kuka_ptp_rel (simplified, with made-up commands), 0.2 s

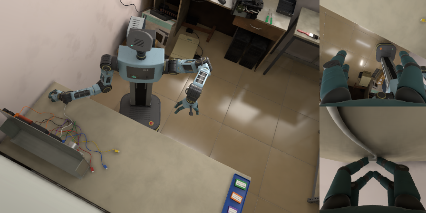R joints 2 5 59 100 -46 -75 -31, 165 -699 28, -38 -72 -57, 88 -47 0, 12, tips 18 -14 131, 19 14 131, -19 6 130, -19 -4 131. L joints 153 40 -129 74 -50 109 -65, 454 299 461, 0 0 -100, 0 -100 0, 112, tips 19 66 131, 19 -66 131, -19 -66 131, -19 66 131. Torso joints 645. Base. Camera 1098 37 1730, -46 7 -89, -2 100 8

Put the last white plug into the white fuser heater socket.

R: GRIP(0.0)
R: SET_thumb({thumb_x 0.0, thumb_y -1.7, thumb_z 2.1})
R: SET_index({index_x 0.0, index_y 1.4, index_z 2.5})
R: SET_middle({middle_x 0.0, middle_y 2.0, middle_z 2.9})
R: SET_ring({ring_x 0.0, ring_y -2.1, ring_z 2.9})
